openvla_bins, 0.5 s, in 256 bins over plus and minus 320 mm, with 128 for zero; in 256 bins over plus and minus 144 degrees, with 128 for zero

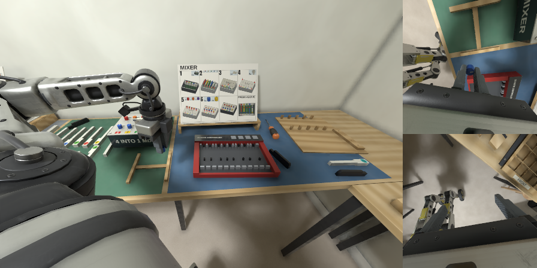R 475 259 3, 0 80 60, 77 39 -51, 110. L -133 44 453, 0 80 60, 32 -57 76, 18. Base. Head 40 37. Camera 455, 0 -80 -60

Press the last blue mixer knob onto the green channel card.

128 128 127 128 128 128 255 128 128 128 128 128 128 0 118 128 131 128 128
